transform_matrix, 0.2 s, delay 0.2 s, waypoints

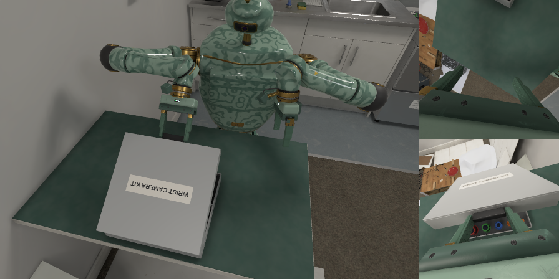R 541 -205 236, 65 -7 -75, -10 -99 0, 70. L 468 139 218, 26 3 -96, -95 -13 -27, 110. Base. Camera 1137 -24 798, -72 -8 -69, -13 99 1
right matrix: 0.749 -0.104 0.654 0.541 -0.077 -0.995 -0.070 -0.205 0.658 0.002 -0.753 0.236; gripper: 0.070
left matrix: 0.138 -0.955 0.264 0.468 -0.990 -0.134 0.033 0.139 0.004 -0.266 -0.964 0.218; gripper: 0.110
base: 0.000 0.000 0.000

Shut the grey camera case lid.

right matrix: 0.756 -0.096 0.648 0.537 -0.062 -0.995 -0.075 -0.205 0.652 0.016 -0.758 0.233; gripper: 0.063
left matrix: 0.138 -0.954 0.265 0.468 -0.990 -0.134 0.033 0.140 0.004 -0.267 -0.964 0.218
base: 0.000 0.000 -0.001
